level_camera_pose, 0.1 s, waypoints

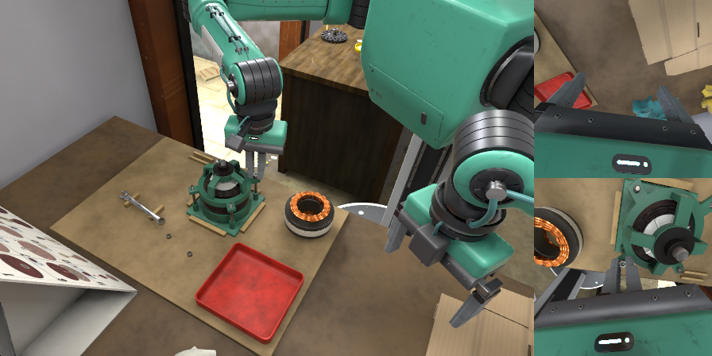R -12 525 563, 0 100 1, -98 0 18, 9. L 216 432 262, 0 100 0, 46 0 -89, 110. Base. Camera 1446, 1 69 72, 100 -2 0
R497631391500600501402500518009 L554608316500600500546500411110 B500500500

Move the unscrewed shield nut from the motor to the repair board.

R498630390500600500403500523008
